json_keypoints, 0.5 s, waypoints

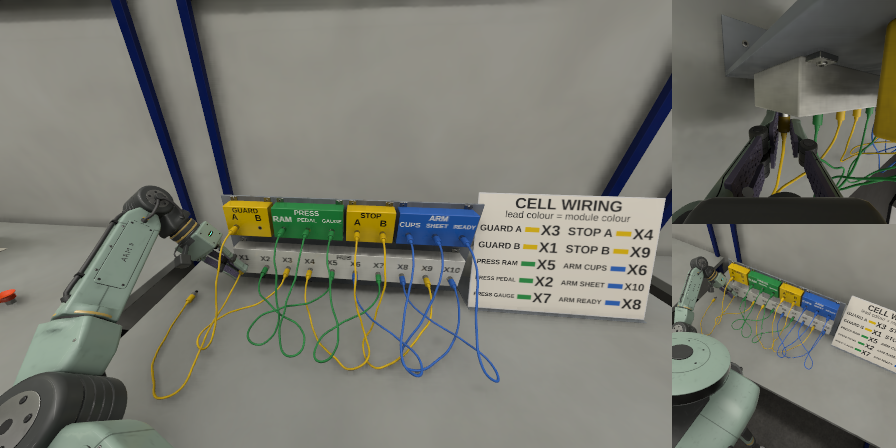R 697 333 90, 22 -54 -81, 2 -83 56, 14. Base. Camera 246 11 479, 88 11 -46, 12 -99 0
{"arm": {"points": [671.1, 397.8, 187.9, 696.7, 346.8, 81.0, 697.4, 318.7, 99.9]}, "base": [0.0, 0.0, 0.000]}

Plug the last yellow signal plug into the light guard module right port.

{"arm": {"points": [670.5, 397.4, 187.1, 696.7, 353.3, 75.7, 697.8, 311.8, 103.7]}}
